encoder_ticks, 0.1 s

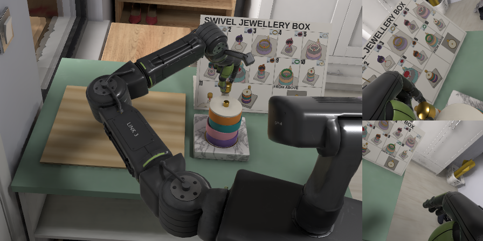R joints 125 45 -77 120 -86 100 -105, 381 -142 321, 0 0 -100, 100 0 0, 96, tips 15 -12 123, 21 106 124, 4 106 125, -13 107 122, -28 104 102. L joints 96 53 -81 92 79 -70 24, 574 252 179, 0 1 -100, -96 29 0, 10, tips 16 -30 124, 15 -67 125, 6 -43 67, -10 -40 59, -21 -41 54. Torso joints 319. Base. Camera -504 105 951, 74 19 -65, 30 -95 7
3468,2562,1168,3412,1072,3190,853,96,15,-12,123,21,106,124,4,106,125,-13,107,122,-28,104,102,3144,2651,1128,3095,2951,1253,2319,10,16,-30,124,15,-67,125,6,-43,67,-10,-40,59,-21,-41,54,319,0,0,2048

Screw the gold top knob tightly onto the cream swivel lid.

3467,2563,1167,3415,1071,3189,855,96,15,-12,123,21,106,124,4,106,125,-13,107,122,-28,104,102,3106,2643,1177,2997,3131,1261,1946,0,16,-42,121,17,-54,121,6,-44,64,-10,-41,58,-21,-41,52,321,0,0,2048
